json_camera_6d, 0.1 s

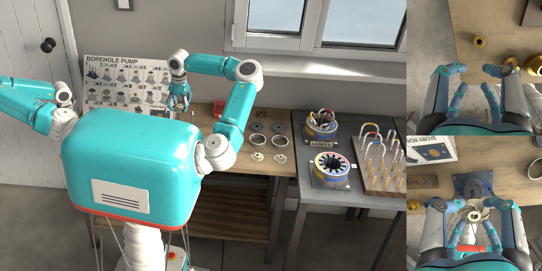R -98 -122 1755, -2 76 65, 55 55 -63, 49, tips 0 -30 123, 30 0 122, 0 32 122, -32 0 123. L -567 -8 1834, -1 77 64, 80 -38 47, 42, tips 0 28 123, 27 0 123, 0 -28 123, -27 0 123. Camera 1247, 2 -76 -65
{"right": {"position": [-0.098, -0.122, 1.755], "rotation": [0.833, -0.347, 0.431, 0.553, 0.550, -0.626], "gripper": 0.049, "thumb": [0.000, -0.030, 0.123], "index": [0.030, 0.000, 0.122], "middle": [0.000, 0.032, 0.122], "ring": [-0.032, 0.000, 0.123]}, "left": {"position": [-0.567, -0.008, 1.834], "rotation": [-0.604, -0.517, 0.607, 0.797, -0.377, 0.472], "gripper": 0.042, "thumb": [0.000, 0.028, 0.123], "index": [0.027, 0.000, 0.123], "middle": [0.000, -0.028, 0.123], "ring": [-0.027, 0.000, 0.123]}}

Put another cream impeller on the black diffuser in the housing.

{"right": {"position": [-0.101, -0.120, 1.759], "rotation": [0.834, -0.347, 0.430, 0.552, 0.554, -0.623], "gripper": 0.033, "thumb": [0.000, -0.018, 0.119], "index": [0.014, 0.000, 0.117], "middle": [0.000, 0.015, 0.117], "ring": [-0.015, 0.000, 0.118]}, "left": {"position": [-0.567, -0.008, 1.834], "rotation": [-0.604, -0.517, 0.607, 0.797, -0.377, 0.472], "gripper": 0.042, "thumb": [0.000, 0.028, 0.122], "index": [0.028, 0.000, 0.123], "middle": [0.000, -0.028, 0.123], "ring": [-0.028, 0.000, 0.123]}}
